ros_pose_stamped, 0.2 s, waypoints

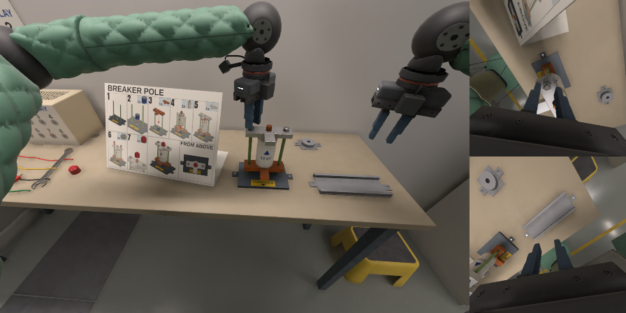R 476 -413 212, 0 0 -100, -57 -82 0, 27. L 572 -102 215, -1 0 -100, 69 -73 0, 27. Camera 144 -12 454, 76 -7 -64, -9 -100 0
right_pose: {position: {x: 0.4759, y: -0.4128, z: 0.2124}, orientation: {x: -0.955, y: 0.298, z: -0.002, w: 0.000}}
right_gripper: {position: 0.0270}
left_pose: {position: {x: 0.5722, y: -0.1016, z: 0.2148}, orientation: {x: 0.929, y: 0.370, z: -0.004, w: 0.001}}
left_gripper: {position: 0.0272}

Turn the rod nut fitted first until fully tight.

right_pose: {position: {x: 0.4765, y: -0.4132, z: 0.2122}, orientation: {x: -0.955, y: 0.297, z: -0.002, w: 0.000}}
left_pose: {position: {x: 0.5718, y: -0.0983, z: 0.2043}, orientation: {x: 0.916, y: 0.402, z: -0.004, w: 0.000}}
left_gripper: {position: 0.0002}
